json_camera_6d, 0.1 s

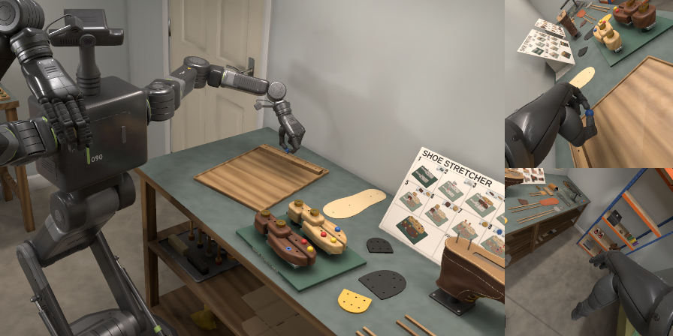R -341 -66 1022, -6 88 47, 74 36 -58, 96, tips 15 -12 123, 21 106 124, 4 106 125, -13 107 122, -28 104 102. L 132 -60 2024, -5 88 48, -63 -40 67, 5, tips 17 -32 107, 18 -60 108, 7 -45 64, -10 -43 56, -22 -41 51. Base. Camera 1022, 6 -88 -47
{"right": {"position": [-0.341, -0.066, 1.022], "rotation": [0.675, -0.313, 0.668, 0.735, 0.356, -0.576], "gripper": 0.096, "thumb": [0.015, -0.012, 0.123], "index": [0.021, 0.106, 0.124], "middle": [0.004, 0.106, 0.125], "ring": [-0.013, 0.107, 0.122], "little": [-0.028, 0.104, 0.102]}, "left": {"position": [0.132, -0.060, 2.024], "rotation": [-0.777, 0.265, -0.572, -0.628, -0.399, 0.668], "gripper": 0.005, "thumb": [0.017, -0.032, 0.107], "index": [0.018, -0.060, 0.108], "middle": [0.007, -0.045, 0.064], "ring": [-0.010, -0.043, 0.056], "little": [-0.022, -0.041, 0.051]}, "base": [0.000, 0.000, 0.000]}

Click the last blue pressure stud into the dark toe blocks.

{"right": {"position": [-0.342, -0.066, 1.022], "rotation": [0.675, -0.314, 0.667, 0.735, 0.357, -0.576], "gripper": 0.096, "thumb": [0.015, -0.012, 0.123], "index": [0.021, 0.106, 0.124], "middle": [0.004, 0.106, 0.125], "ring": [-0.013, 0.107, 0.122], "little": [-0.028, 0.104, 0.102]}, "left": {"position": [0.128, -0.027, 1.962], "rotation": [-0.886, 0.175, -0.430, -0.461, -0.441, 0.770], "gripper": 0.000, "thumb": [0.017, -0.037, 0.104], "index": [0.019, -0.053, 0.104], "middle": [0.007, -0.045, 0.064], "ring": [-0.010, -0.043, 0.056], "little": [-0.022, -0.042, 0.051]}, "base": [0.000, 0.000, 0.000]}
